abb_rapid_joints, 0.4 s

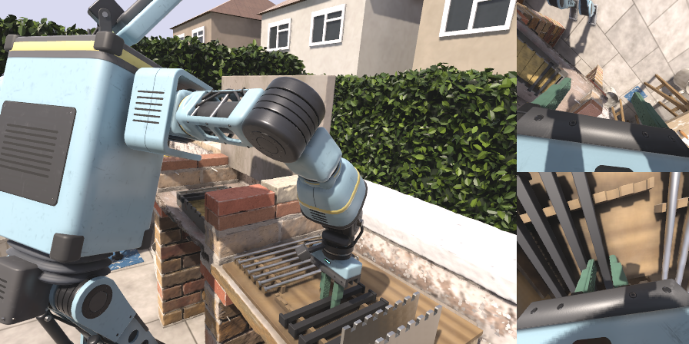R joints 92 120 -118 109 85 -46 22, 111 -621 38, 1 2 -100, 57 82 2, 26. L joints 129 67 -78 124 115 -110 63, 342 308 400, 0 0 -100, 0 100 0, 110. Torso joints 464. Base. Camera -538 -707 506, 89 39 -26, 41 -91 5
T_ROB_R: MoveAbsJ [91.9,120.4,-118.4,108.9,85.2,-46.1,22.4], vmax, fine, tool0;
T_ROB_R: g_MoveTo 25.5;
T_ROB_L: MoveAbsJ [129.4,67.2,-77.8,124.3,115.2,-110.2,62.6], vmax, fine, tool0;
T_ROB_L: g_MoveTo 110.0;
Set_torso [463.9];
Set_base [0.0,0.0,0.0];

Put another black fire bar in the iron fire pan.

T_ROB_R: g_MoveTo 0.0;
